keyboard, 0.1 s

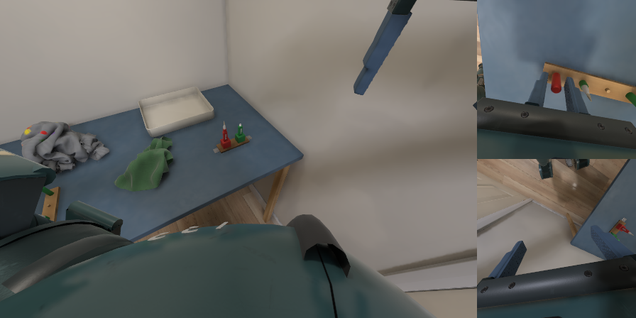R 202 94 176, 0 100 0, -94 0 34, 110. L -567 500 153, -1 100 -1, -53 1 85, 29. Base. Head 20 50. Camera 534, 0 77 64, 100 0 0

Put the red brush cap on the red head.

L> x29
